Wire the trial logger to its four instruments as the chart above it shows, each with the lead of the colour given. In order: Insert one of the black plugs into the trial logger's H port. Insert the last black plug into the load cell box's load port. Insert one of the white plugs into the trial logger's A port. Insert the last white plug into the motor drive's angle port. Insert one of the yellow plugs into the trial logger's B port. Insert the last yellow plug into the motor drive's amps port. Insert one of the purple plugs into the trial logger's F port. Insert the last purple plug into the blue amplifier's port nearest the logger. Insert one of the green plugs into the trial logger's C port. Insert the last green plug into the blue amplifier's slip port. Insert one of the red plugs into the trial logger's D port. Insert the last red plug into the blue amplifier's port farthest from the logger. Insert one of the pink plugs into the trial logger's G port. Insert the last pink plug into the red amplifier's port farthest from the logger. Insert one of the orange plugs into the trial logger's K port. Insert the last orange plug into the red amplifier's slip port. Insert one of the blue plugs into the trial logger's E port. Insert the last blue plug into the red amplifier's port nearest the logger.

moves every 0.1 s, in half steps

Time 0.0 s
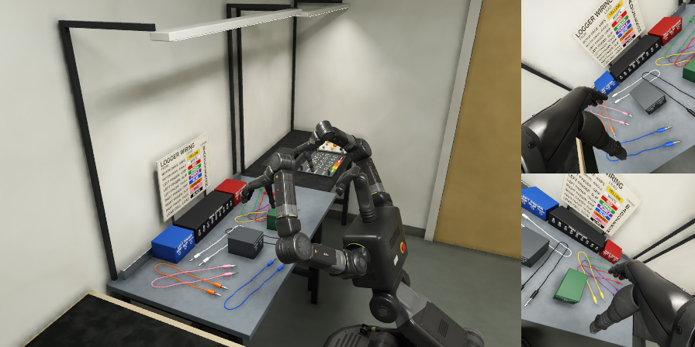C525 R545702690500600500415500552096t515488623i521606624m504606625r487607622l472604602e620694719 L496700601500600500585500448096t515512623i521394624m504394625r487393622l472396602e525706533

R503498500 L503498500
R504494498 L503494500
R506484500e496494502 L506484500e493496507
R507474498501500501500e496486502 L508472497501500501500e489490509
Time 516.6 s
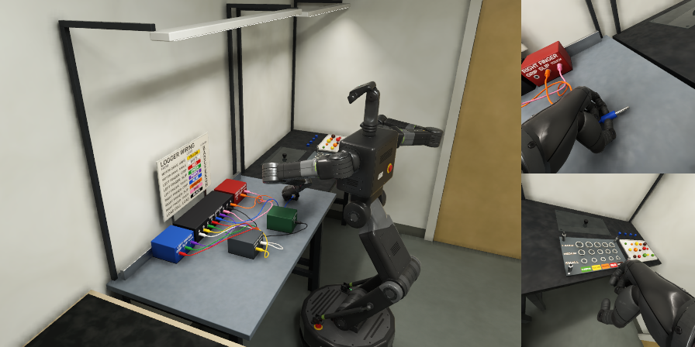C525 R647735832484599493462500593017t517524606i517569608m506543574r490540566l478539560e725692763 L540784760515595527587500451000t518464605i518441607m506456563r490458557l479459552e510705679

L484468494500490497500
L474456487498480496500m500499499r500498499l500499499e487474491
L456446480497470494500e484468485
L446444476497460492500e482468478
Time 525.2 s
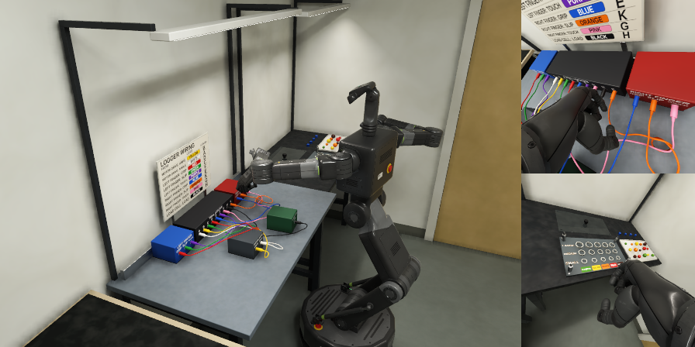C525 R647735832484599493462500593017t517524606i517569608m506543574r490540566l478539560e725692763 L481754729516596521593479529017t517475606i517431607m506457574r490460566l479461560e499689648

L522474461490568508500e498470434
L522472461492568509500e502476432
L522474461493568510500e505478432
L524472462495568512500
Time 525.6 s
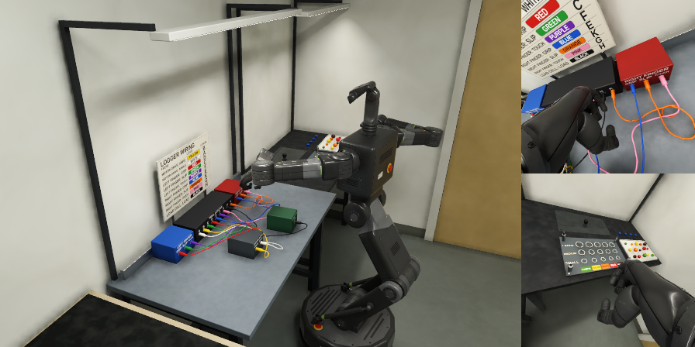C525 R647735832484599493462500593017t517524606i517569608m506543574r490540566l478539560e725692763 L486748721515599507597486483017t517475606i517431607m506457574r490460566l479461560e499684635

L525474460496568513500
L524472462498568514500
L522474461499568513500
L522476463501564511500
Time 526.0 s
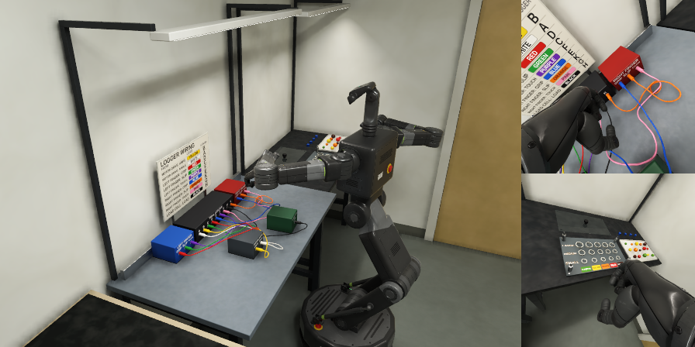C525 R647735832484599493462500593017t517524606i517569608m506543574r490540566l478539560e725693763 L491743713507600500579494439017t517475606i517431607m506457574r490460566l479461560e503681620

L519478466502558510500
L514482475503546508500
L509488484503530506500
L505492491500518503500e508490483
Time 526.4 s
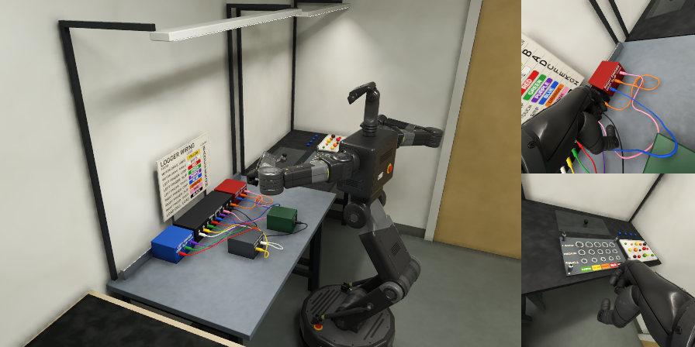C525 R648735832484599493462500593017t517524606i517569608m506543574r490540566l478539560e725693763 L494740708501600500557499418017t517475606i517431607m506457574r490460566l479461560e507681609

L501496496500508500500
hold
L497502500
hold
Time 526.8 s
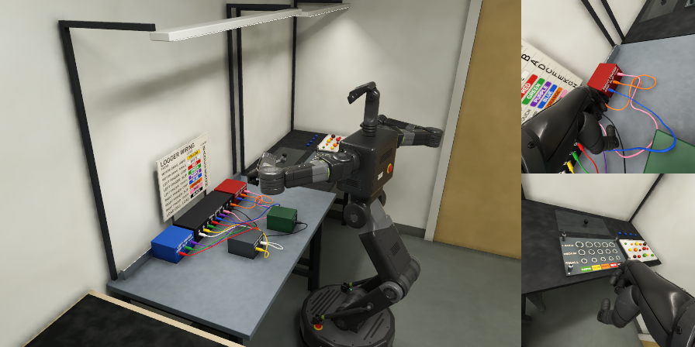C525 R647735832484599493462500593017t517524606i517569608m506543574r490540566l478539560e725693763 L494739707500600500552500415017t517475606i517431607m506457574r490460566l479461560e507679608

hold
hold
hold
L497502500
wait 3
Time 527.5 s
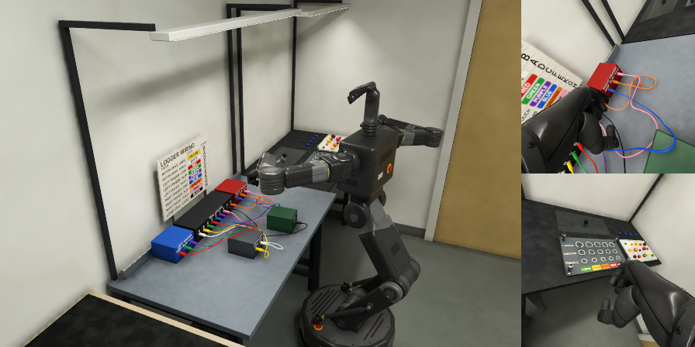C525 R647735832484599493462500593017t517524606i517569608m506543574r490540566l478539560e725693763 L494739707500600500552500415017t517475606i517431607m506457574r490460566l479461560e507680608

hold
hold
hold
hold
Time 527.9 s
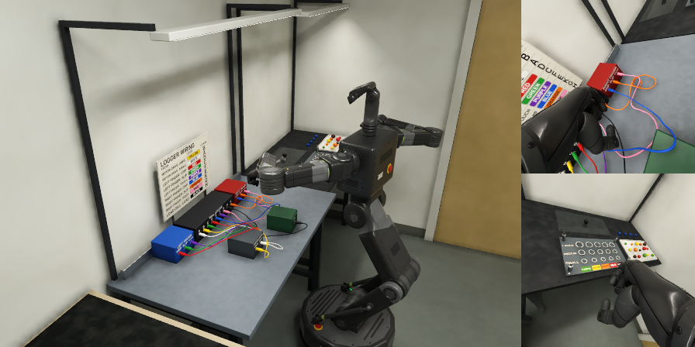C525 R647735832484599493462500593017t517524606i517569608m506543574r490540566l478539560e725693763 L494739707500600500552500415017t517475606i517431607m506457574r490460566l479461560e507680608

hold
hold
hold
hold
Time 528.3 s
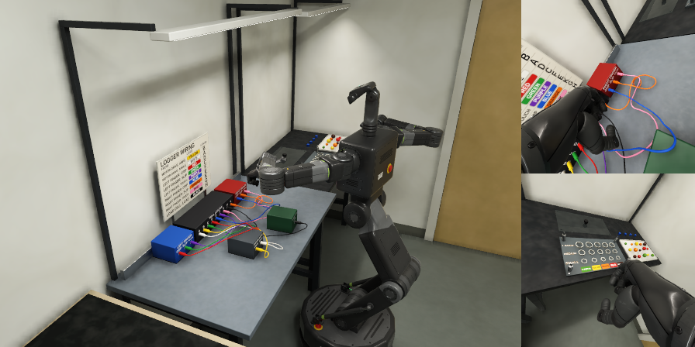C525 R647735832484599493462500593017t517524606i517569608m506543574r490540566l478539560e725693763 L494739707500600500552500415017t517475606i517431607m506457574r490460566l479461560e507680608

done
